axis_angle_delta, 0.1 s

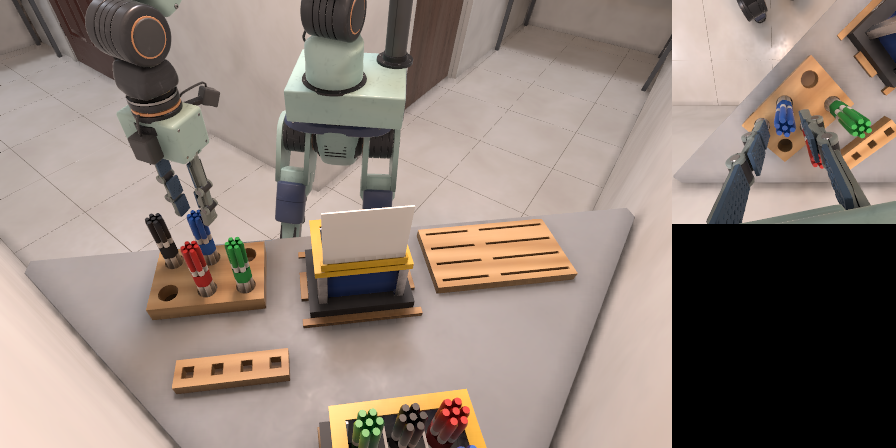R 456 -177 167, 0 0 -100, 27 96 0, 44. Base. Camera 887 119 625, -68 -9 -73, -13 99 0

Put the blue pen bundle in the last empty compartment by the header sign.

position: 0.0 0.0 -1.0; rotation: -0.12 -0.98 0.15 0.1
base: 0.0 0.0 0.0
